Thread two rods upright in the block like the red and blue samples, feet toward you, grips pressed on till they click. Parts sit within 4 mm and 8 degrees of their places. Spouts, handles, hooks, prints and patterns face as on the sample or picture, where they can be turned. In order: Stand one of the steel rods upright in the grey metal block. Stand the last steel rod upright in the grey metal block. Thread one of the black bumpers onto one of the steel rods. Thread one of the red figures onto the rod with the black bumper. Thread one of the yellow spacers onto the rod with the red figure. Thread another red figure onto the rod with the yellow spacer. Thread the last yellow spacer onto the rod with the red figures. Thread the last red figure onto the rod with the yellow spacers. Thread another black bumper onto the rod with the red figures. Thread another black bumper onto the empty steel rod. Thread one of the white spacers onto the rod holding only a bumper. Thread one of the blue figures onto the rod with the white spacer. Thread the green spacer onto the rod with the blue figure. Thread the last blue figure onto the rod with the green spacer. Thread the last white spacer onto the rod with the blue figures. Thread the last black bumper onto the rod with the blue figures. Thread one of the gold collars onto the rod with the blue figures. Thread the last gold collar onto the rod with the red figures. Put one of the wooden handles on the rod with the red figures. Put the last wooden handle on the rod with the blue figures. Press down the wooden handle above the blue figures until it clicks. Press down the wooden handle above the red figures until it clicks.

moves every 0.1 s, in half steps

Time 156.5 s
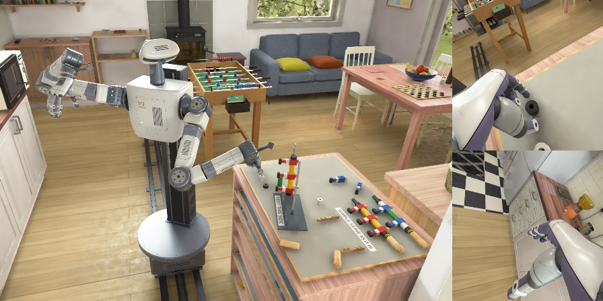C530 R330644588500600500467500406096t515488623i521606624m504606625r487607622l472604602e281637655 L544726602535593505508503400026t515482624i515425626m507456574r490460566l479461559e453710556

hold
hold
Lt500494500i500508499
Lt500488500i501514500
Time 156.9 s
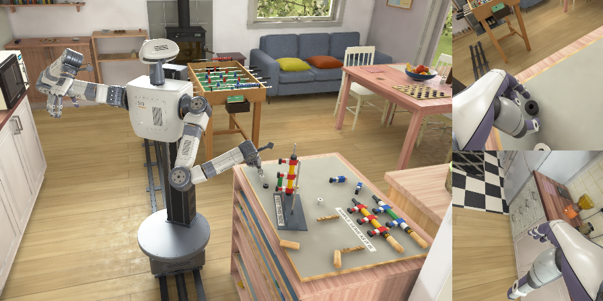C530 R330644588500600500467500406096t515488623i521606624m504606625r487607622l472604602e281637656 L544726602535594505508502400024t515482625i515429625m507456574r490460566l479461559e453710556

Lt500488500i501513500
L501504502t500487500i500506500
Lt500494499i500504499
Lt500489498i501508498m500500498r500499498l500500498
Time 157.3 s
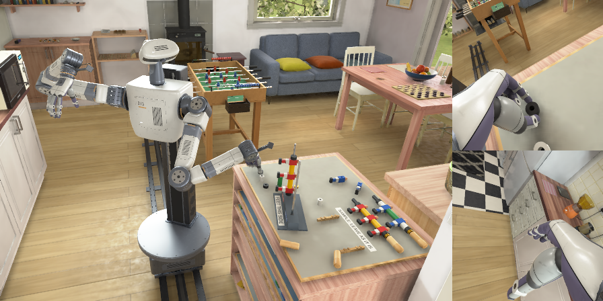C530 R330644588500600500467500406096t515488623i521606624m504606625r487607622l472604602e281637655 L544726602535593504508502400014t515477625i515439625m507456574r490460566l479461559e453710556

Lt500489497i501508498m500500497r500500497l501500497
Li501507498m500500497r500500497
Lm500500497r500500497l501499497
Lm500500497r500500497
